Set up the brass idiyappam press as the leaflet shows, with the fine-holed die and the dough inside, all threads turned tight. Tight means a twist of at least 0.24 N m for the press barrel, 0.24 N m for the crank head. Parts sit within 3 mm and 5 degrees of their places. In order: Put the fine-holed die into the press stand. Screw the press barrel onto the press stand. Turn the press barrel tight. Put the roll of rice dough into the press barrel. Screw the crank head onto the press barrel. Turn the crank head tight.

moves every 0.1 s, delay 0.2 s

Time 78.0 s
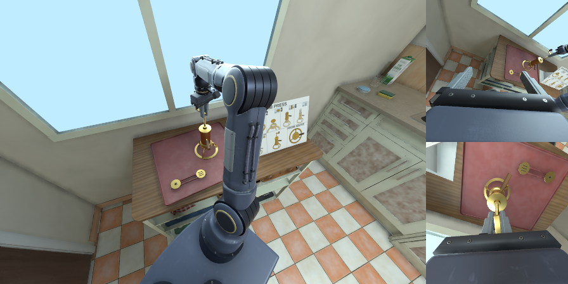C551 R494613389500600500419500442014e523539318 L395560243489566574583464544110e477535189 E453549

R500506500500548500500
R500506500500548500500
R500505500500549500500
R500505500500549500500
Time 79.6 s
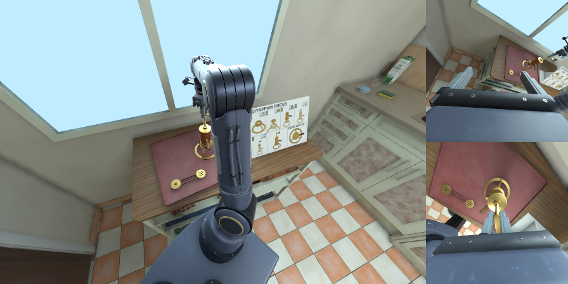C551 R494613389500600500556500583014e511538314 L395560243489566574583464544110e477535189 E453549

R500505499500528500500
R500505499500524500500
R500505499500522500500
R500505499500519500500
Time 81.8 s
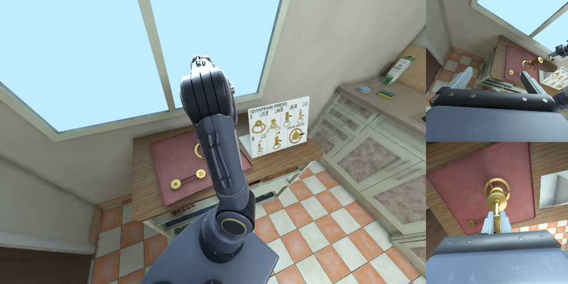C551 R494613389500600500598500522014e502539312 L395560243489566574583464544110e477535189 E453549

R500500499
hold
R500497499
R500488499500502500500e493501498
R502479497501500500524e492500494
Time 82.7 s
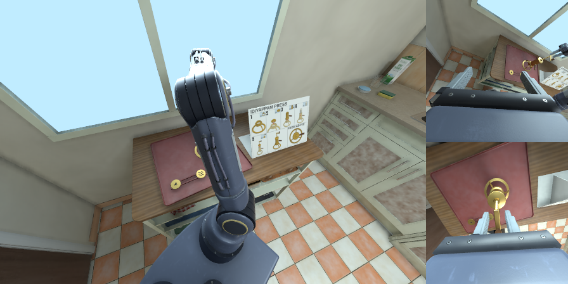C551 R495603387500600503597500525036e501537305 L395560243489566574583464544110e477535189 E453549

R520491472510484500500e515488455
R521494473510484500500e508492456
R520495473509485499500
R520495473509486499500
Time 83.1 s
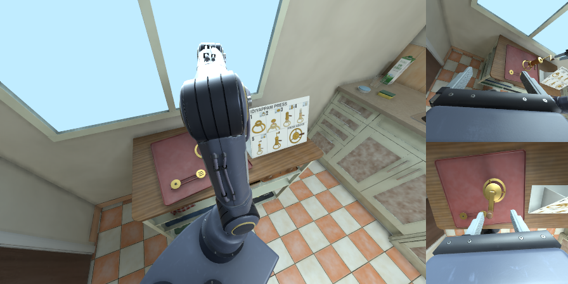C551 R503598377496598517588496546060e507532287 L395560243489566574583464544110e477535189 E453549

R518497476508488499500
R515498481507490498500
R511499486505493498500
R507499490503495499500
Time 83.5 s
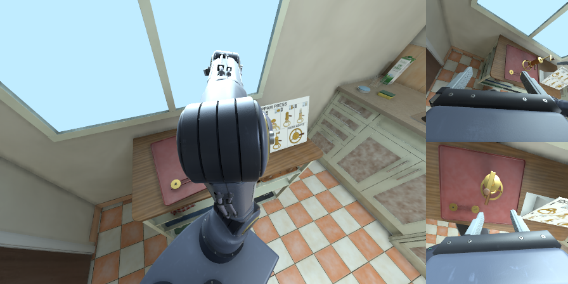C551 R510596368493596527579489561060e508532274 L395560243489566574583464544110e477535189 E453549

R505500494502497499500
R503500497501498499500
hold
hold
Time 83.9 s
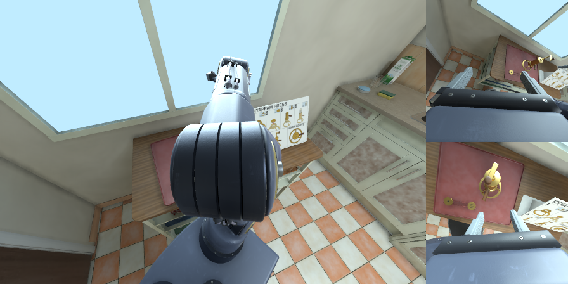C551 R513596363492594533573483566060e508533267 L395560243489566574583464544110e477535189 E453549

hold
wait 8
R501500500
Re504500500
hold
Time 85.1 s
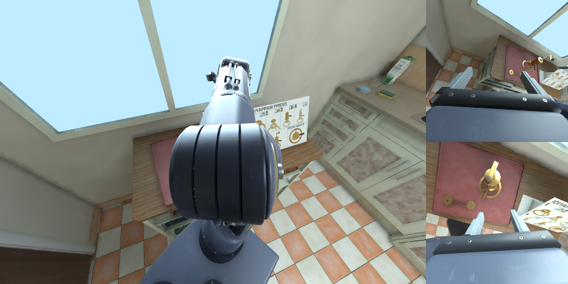C551 R513596363492594533572483567060e508533267 L395560243489566574583464544110e477535189 E453549

hold
hold
hold
hold
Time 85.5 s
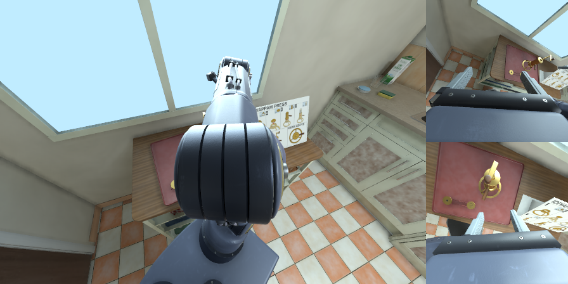C551 R514596363492594533572483567060e509533267 L395560243489566574583464544110e477535189 E453549

hold
hold
hold
hold
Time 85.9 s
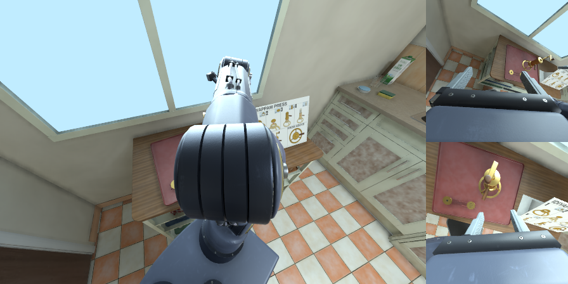C551 R514596363492594533572483567060e509533267 L395560243489566574583464544110e477535189 E453549

done
